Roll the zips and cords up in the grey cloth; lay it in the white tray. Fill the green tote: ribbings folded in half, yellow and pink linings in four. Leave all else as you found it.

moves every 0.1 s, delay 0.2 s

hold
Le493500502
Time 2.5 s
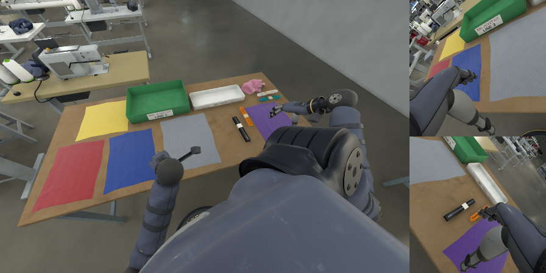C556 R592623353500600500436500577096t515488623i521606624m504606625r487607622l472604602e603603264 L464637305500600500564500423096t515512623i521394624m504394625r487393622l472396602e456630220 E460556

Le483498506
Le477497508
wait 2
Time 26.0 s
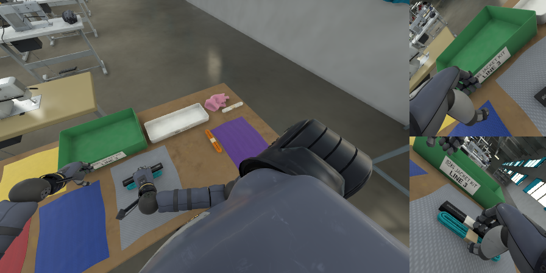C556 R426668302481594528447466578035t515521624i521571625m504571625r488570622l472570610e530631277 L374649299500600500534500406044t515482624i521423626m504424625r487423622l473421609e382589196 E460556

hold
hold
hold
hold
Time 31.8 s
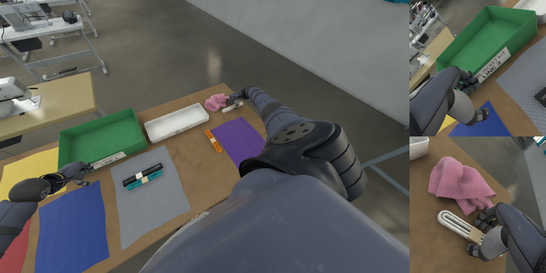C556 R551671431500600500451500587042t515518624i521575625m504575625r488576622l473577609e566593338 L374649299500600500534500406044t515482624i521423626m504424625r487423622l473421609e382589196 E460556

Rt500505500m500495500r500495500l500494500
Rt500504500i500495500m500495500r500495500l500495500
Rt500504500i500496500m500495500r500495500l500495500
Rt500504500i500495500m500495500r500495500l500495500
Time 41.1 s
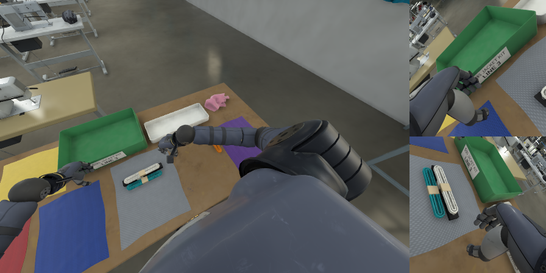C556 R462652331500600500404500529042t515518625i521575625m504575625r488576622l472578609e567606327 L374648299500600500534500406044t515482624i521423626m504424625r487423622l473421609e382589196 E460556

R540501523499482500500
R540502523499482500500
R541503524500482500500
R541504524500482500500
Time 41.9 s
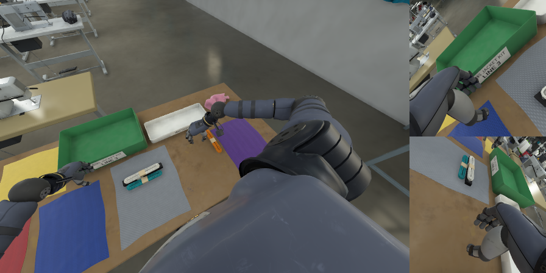C556 R496654351500600501403500477042t515518625i521575625m504575625r488576622l472578609e589579332 L374648299500600500534500406044t515482624i521423626m504424625r487423622l473421609e382589196 E460556

R529514515500488500500
R520518511500492500500
R511518506500495499500
R506514504
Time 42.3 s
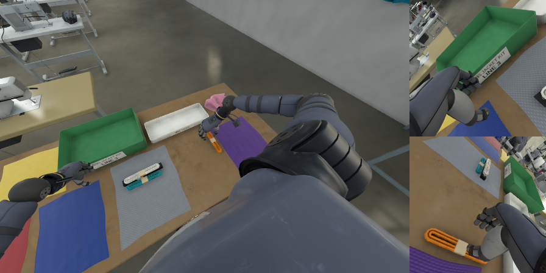C556 R510660359499600500409499458042t515518625i521575625m504575625r488576622l472578609e590580331 L374648299500600500534500406044t515482624i521423626m504424625r487423622l473421609e382589196 E460556

R502508501
R501503500
hold
hold
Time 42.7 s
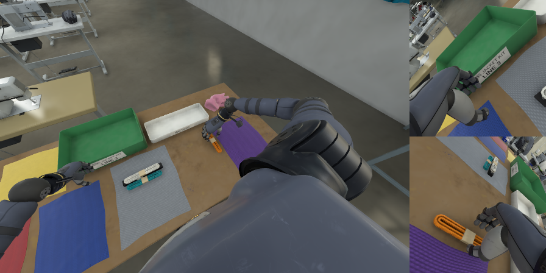C556 R513665360500600500410500455042t515518625i521575625m504575625r488576622l472578609e589582331 L374648299500600500534500406044t515482624i521423626m504424625r487423622l473421609e382589196 E460556

R499505500t500502500r500498500l500498500
R499510500t501506499i500498500m500499500
R499511499t500502500m500498500
R500510500t500504499m500499500
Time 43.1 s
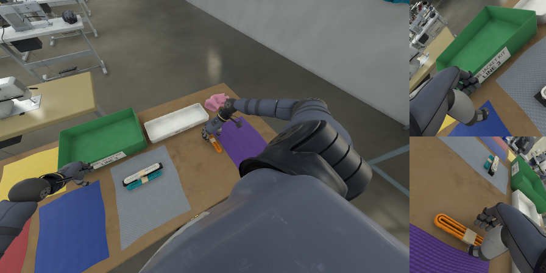C556 R513667360500600500410500456040t515520624i521575625m504575625r488575622l472577609e588584331 L374648299500600500534500406044t515482624i521423626m504424625r487423622l473421609e382589196 E460556

R500508500t500498500m500499500
R500505500t500499500
hold
hold
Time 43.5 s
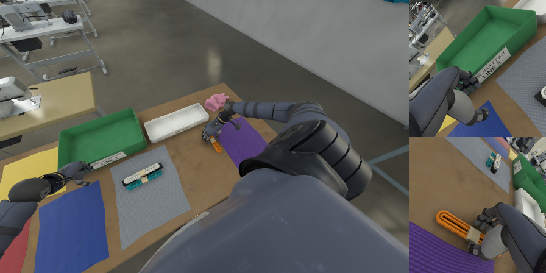C556 R513670360500600500410500456037t515521624i521573625m504574625r488574622l472576609e587586331 L374648299500600500534500406044t515482624i521423626m504424625r487423622l473421609e382589196 E460556

Rt500503500i500497500m500496500r500495500l500495500
Rt500504500i500496500m500495500l500494500
Rt500504500i500496500r500494500l500494500
Rt500504500i500496500m500495500r500494500l501495500
Rt500503500i500496500m500495500r500494500l501495500
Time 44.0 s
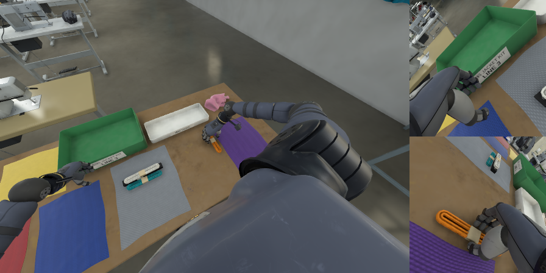C556 R513670360500600500410500456031t515523624i521570625m504570625r488570622l472572609e587586331 L374648299500600500534500406044t515482624i521423626m504424625r487423622l473421609e382589196 E460556

Rt500499500i500496500m500495500r500497500l500495500
Ri500496500m500501500r500500499l500495500
Rt500503500i499500500m500499500r500498499
Rt500510498i500499499m500499499
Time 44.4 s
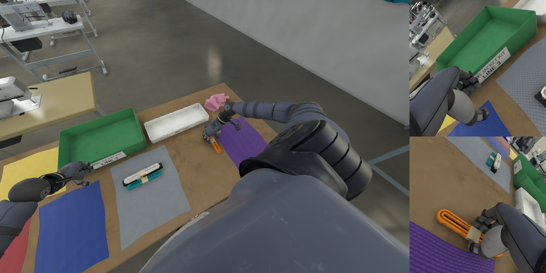C556 R513670360500600500410500456028t515523624i521566625m504565626r488565622l472565609e587586331 L374648299500600500534500406044t515482624i521423626m504424625r487423622l473421609e382589196 E460556

Rt501515497i500496499m500496499r500499500
Rt501515496i500494498r500499500
Ri500492498m500495498r500498499
Rt500512497m500494498r500497499l500499500
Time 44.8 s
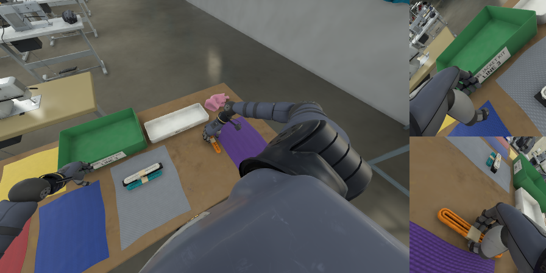C556 R513670360500600500410500456025t516527624i521567625m504566625r487565622l473563609e587586331 L374648299500600500534500406044t515482624i521423626m504424625r487423622l473421609e382589196 E460556

hold
hold
hold
R499492499
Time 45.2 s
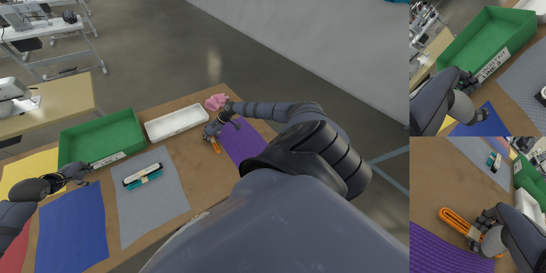C556 R513670360500600500410500456022t516528624i521565625m504564625r487563621l472562609e587586331 L374648299500600500534500406044t515482624i521423626m504424625r487423622l473421609e382589196 E460556

R497484498500502500500
R493476496500505500500
R487473491500508501500
R477475484500513502500
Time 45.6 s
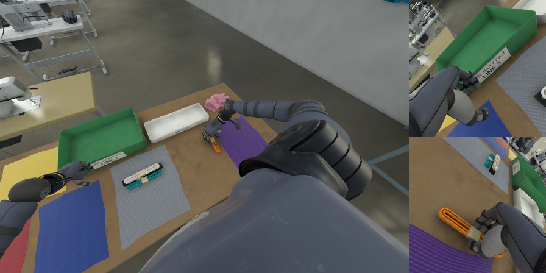C556 R512666360500600500409500458021t516528624i521565625m504564625r487563621l472562609e589582331 L374648299500600500534500406044t515482624i521423626m504424625r487423622l473421609e382589196 E460556

R468481477499516503500
R462486473499518503500t499512497m500497499
R460489472499518504500
R459492471499518505500
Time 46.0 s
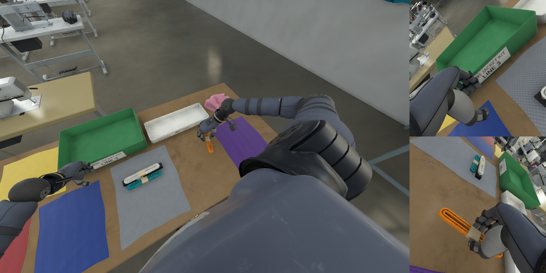C556 R501657352498600500403498476021t516528624i521565625m504564625r487563621l472562609e591579331 L374648299500600500534500406044t515482624i521423626m504424625r487423622l473421609e382589196 E460556

R459493470499518505500
R459495470499518505500
R460496471500518505500
R461498473501518504500
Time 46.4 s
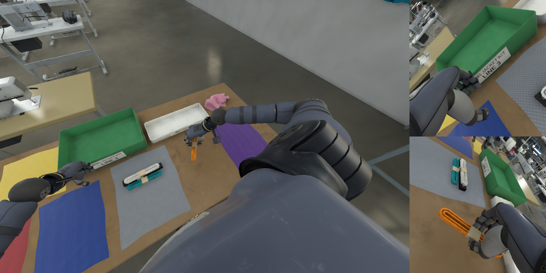C556 R483653340491600500400491502021t516528624i521565625m504564625r487563621l472562609e586588329 L374648299500600500534500406044t515482624i521423626m504424625r487423622l473421609e382589196 E460556

R463499475502518504500
R465500476502518504500
R466501477502518504500
R467501477502518504500
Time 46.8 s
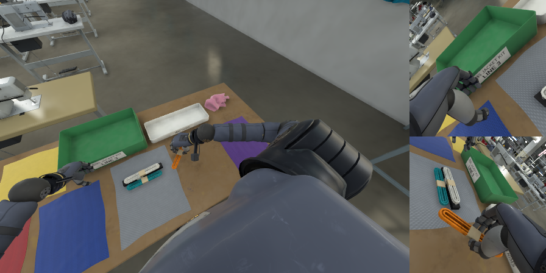C556 R466652329485599504405485527021t515528624i521565625m504564625r487563621l472562609e575609318 L374648299500600500534500406044t515482624i521423626m504424625r487423622l473421609e382589196 E460556

R468502477502518503500
R468502476502518503500e460530455
R468503476503518503500e459524454
R467504476504518503500e458518458
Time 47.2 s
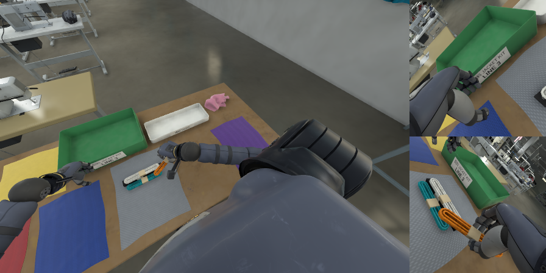C556 R452653319482598510417480551021t515528624i521565625m504564625r487563621l472562609e559625299 L374648299500600500534500406044t515482624i521423626m504424625r487423622l473421609e382589196 E460556

R467506476504517503500e458511468
R466506477504516504500e459507472
R468508479504514504500t498511497e462504470
R475513483504511503500e470501474
